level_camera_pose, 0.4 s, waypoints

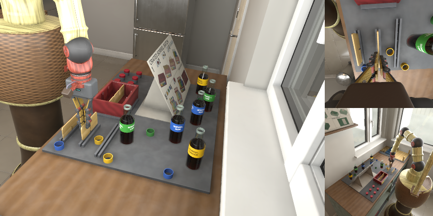R -228 557 745, 1 100 0, 97 -1 -25, 3. Base. Camera 649, 5 53 85, 100 -9 0
R443639436501600500597499475003 B500500500

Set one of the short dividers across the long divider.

R446622457501600500575500434000
